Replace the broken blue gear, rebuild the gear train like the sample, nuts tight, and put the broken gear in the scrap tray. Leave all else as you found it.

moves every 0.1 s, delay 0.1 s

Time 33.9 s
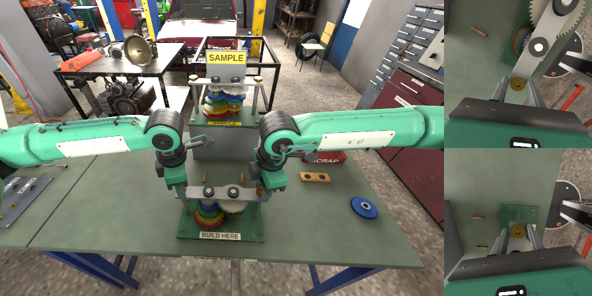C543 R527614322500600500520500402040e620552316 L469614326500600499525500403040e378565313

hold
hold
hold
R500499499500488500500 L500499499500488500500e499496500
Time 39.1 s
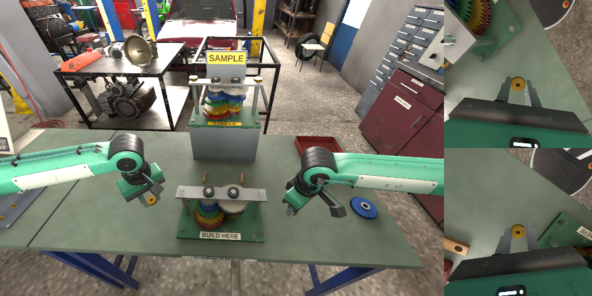C543 R556640320500600500419500442028e643568292 L442633326500600500421500439029e357572292

R505530499500516500500e500513498 L491535499500516500500
R503522499500512500500 L493529500501517500500
R501514499501507500500 L496523500501516500500
R500506498500504500500 L498517499500512500500
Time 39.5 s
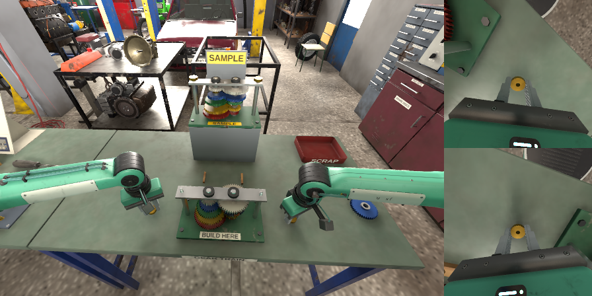C543 R558652320500600499408500460028e643573290 L438648326500600500408500461029e355577288

R500502499 L500512499500507500500
R500502499500500500500 L500506499
L500501499
hold
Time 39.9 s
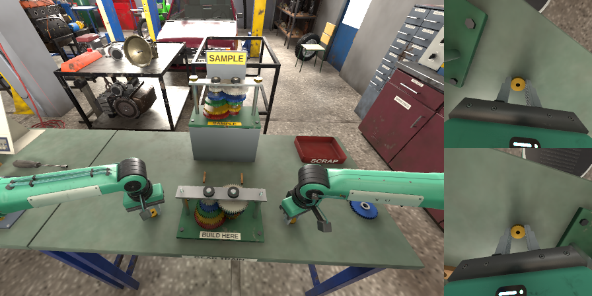C543 R558652320500600500408500462028e643574291 L438652327500600500405500470029e356579288

hold
R500502499500500500518 L500501499500500500517
hold
hold
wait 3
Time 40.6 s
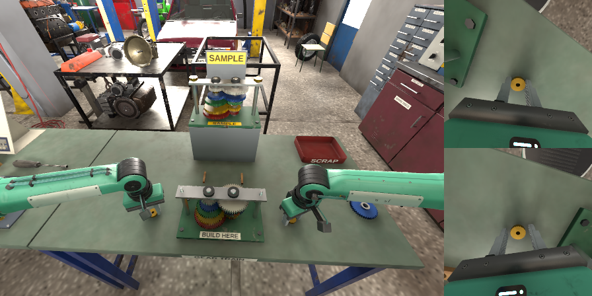C543 R558653320500600500407500462046e643574291 L438652327500600500405500470029e355579288

hold
hold
R500496499500501500500 L500494499500504500500
R500492499500503500500 L500488499500511500500
